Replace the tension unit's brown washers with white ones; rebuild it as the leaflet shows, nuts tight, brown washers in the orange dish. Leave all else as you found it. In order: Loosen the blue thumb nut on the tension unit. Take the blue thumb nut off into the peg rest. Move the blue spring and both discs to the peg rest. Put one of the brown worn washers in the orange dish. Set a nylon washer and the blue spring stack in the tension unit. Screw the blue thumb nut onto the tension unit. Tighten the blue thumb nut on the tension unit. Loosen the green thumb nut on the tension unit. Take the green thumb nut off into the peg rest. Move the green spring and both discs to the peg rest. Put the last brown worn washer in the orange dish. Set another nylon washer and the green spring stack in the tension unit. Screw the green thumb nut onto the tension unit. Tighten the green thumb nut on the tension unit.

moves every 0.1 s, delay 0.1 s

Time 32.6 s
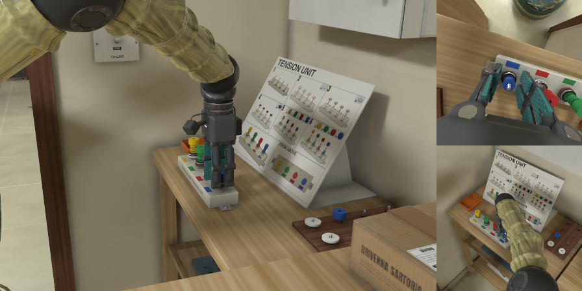C519 R495605504500600500468500595039e453500402

R500500500500500500482
hold
hold
hold
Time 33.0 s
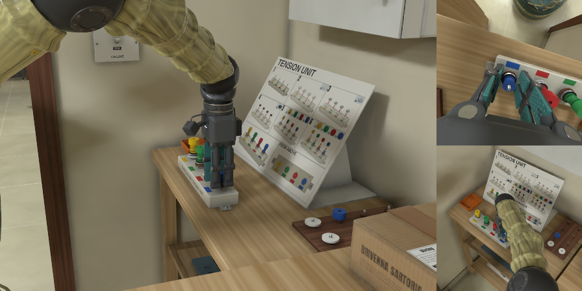C519 R495605504500600500468500595024e453500402

hold
R500500500500500500497
R500500500500500500497
R500500500500500500497
R500500501500500500497
R500500501500500500497
R499500500500500500497
R499500500500500500497
R500500500500500500497
R500497500500500500497
R500490500500500500497
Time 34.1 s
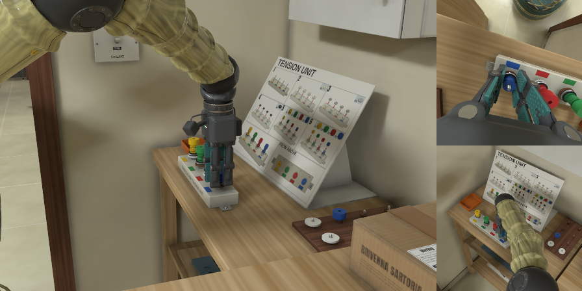C519 R495605504500600500468500595024e453500402

R500481500500500500497e496495497
R500474500500500500497e494493496
R501473499e493492496
R505477496e495494495
